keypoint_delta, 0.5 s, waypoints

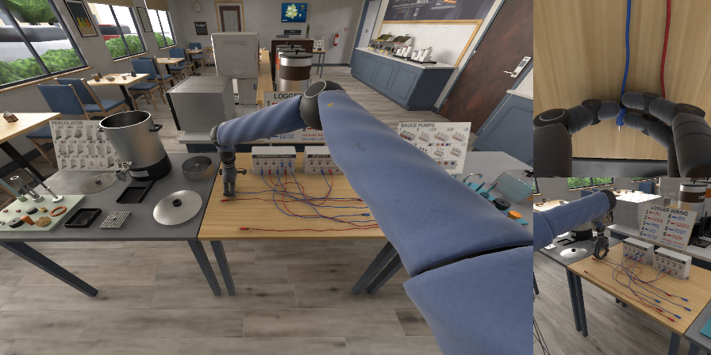R -188 705 720, -4 100 1, -3 1 -100, 3, tips 0 -14 159, 15 9 160, -15 12 160. Base. Camera 711, 0 64 77, 100 0 0

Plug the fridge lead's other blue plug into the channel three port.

R500484500501501496501501505t500517489i500488492m500485492 B500500500
